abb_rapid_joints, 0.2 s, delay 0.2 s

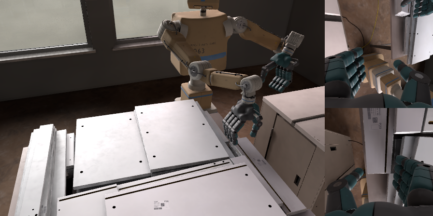R joints 69 -2 41 4 -101 112, 701 -50 864, 8 -6 -100, -3 -100 5, 94, tips 0 -62 180, 43 59 183, 14 59 183, -14 59 183, -43 59 183. L joints 20 62 121 -88 93 -49, 439 266 971, 14 -49 -86, -7 -87 48, 90, tips 0 59 180, 43 -56 184, 14 -56 184, -14 -56 184, -43 -56 184. Torso joints 458. Camera 1590 -705 1683, -81 23 -54, 28 96 -1
T_ROB_R: MoveAbsJ [69.4,-2.5,41.3,4.4,-100.6,112.0], vmax, fine, tool0;
T_ROB_R: g_MoveTo 94.4;
T_ROB_R: Set_thumb [0.0,-61.6,180.1];
T_ROB_R: Set_index [42.7,58.6,183.4];
T_ROB_R: Set_middle [14.2,58.6,183.4];
T_ROB_R: Set_ring [-14.2,58.6,183.4];
T_ROB_R: Set_little [-42.7,58.6,183.4];
T_ROB_L: MoveAbsJ [20.2,61.5,121.1,-87.6,93.4,-49.3], vmax, fine, tool0;
T_ROB_L: g_MoveTo 89.6;
T_ROB_L: Set_thumb [0.0,58.9,180.4];
T_ROB_L: Set_index [42.7,-56.4,183.7];
T_ROB_L: Set_middle [14.2,-56.4,183.7];
T_ROB_L: Set_ring [-14.2,-56.4,183.7];
T_ROB_L: Set_little [-42.7,-56.5,183.7];
Set_torso [457.5];

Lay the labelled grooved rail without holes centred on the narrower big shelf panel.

T_ROB_R: MoveAbsJ [68.6,-2.5,42.9,4.1,-101.4,111.8], vmax, fine, tool0;
T_ROB_R: g_MoveTo 94.8;
T_ROB_R: Set_thumb [0.0,-62.2,180.1];
T_ROB_R: Set_index [42.7,58.5,183.3];
T_ROB_R: Set_middle [14.2,58.5,183.3];
T_ROB_R: Set_ring [-14.2,58.5,183.3];
T_ROB_R: Set_little [-42.7,58.5,183.3];
T_ROB_L: g_MoveTo 90.1;
T_ROB_L: Set_thumb [0.0,59.4,180.3];
T_ROB_L: Set_index [42.7,-57.3,183.5];
T_ROB_L: Set_middle [14.2,-56.0,183.9];
T_ROB_L: Set_ring [-14.2,-56.4,183.3];
T_ROB_L: Set_little [-42.7,-56.4,183.3];
